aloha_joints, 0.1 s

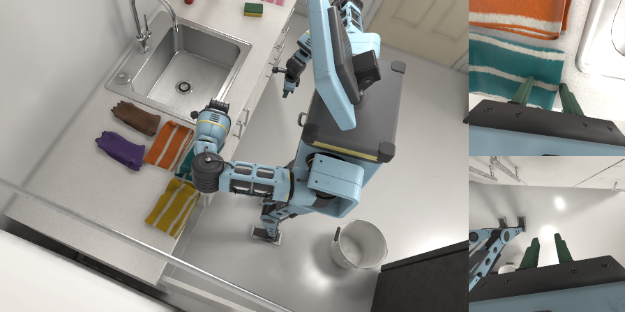R joints 73 83 -128 123 42 -44 51, 175 -415 780, 3 1 -100, 18 -98 0, 30. L joints 93 14 -109 96 79 -76 76, 410 42 926, 9 10 -99, -15 -98 -11, 52. Torso joints 521. Base. Camera 199 672 2173, 7 -43 -90, -95 -31 7
[1.627, 0.251, -1.896, 1.679, 1.379, -1.326, 1.326, 0.47, 1.281, 1.453, -2.229, 2.140, 0.737, -0.767, 0.894, 0.28, 0.521, 0.000, 0.000, 0.000]

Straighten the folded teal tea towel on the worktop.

[1.629, 0.249, -1.914, 1.673, 1.369, -1.346, 1.328, 0.42, 1.283, 1.452, -2.228, 2.143, 0.737, -0.771, 0.896, 0.28, 0.521, 0.000, 0.000, 0.000]
